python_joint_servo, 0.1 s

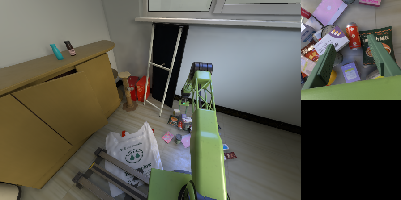R joints 4 67 84 0 66 5, 833 -55 204, -59 3 -80, 13 99 -5, 64. Torso joints 168. Base. Head 8 42. Camera 23 206 1096, 73 10 -67, 14 -99 0
arm.servo_j([0.069, 1.167, 1.462, -0.008, 1.150, 0.085])
arm.gripper.move(0.064)
torso.move(0.168)
base.move(0.000, 0.000, 0.000)
head.move(0.140, 0.734)

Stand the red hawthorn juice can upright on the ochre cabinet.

arm.servo_j([0.070, 1.187, 1.436, -0.019, 1.148, 0.099])
